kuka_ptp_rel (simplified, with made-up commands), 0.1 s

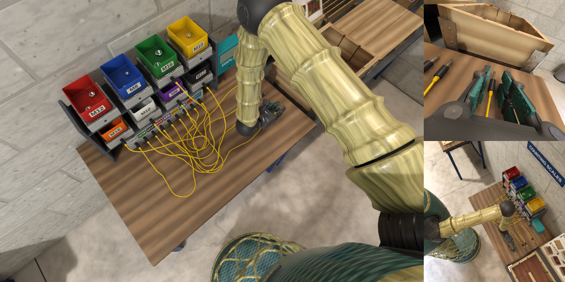R joints 99 18 -2 108 73 67 10, 505 -570 31, -8 -89 -45, -100 9 0, 25. Torso joints 774. Camera 306 33 984, 29 -28 -92, -72 -70 -2

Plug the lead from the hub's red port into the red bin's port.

GRIP(14.7)
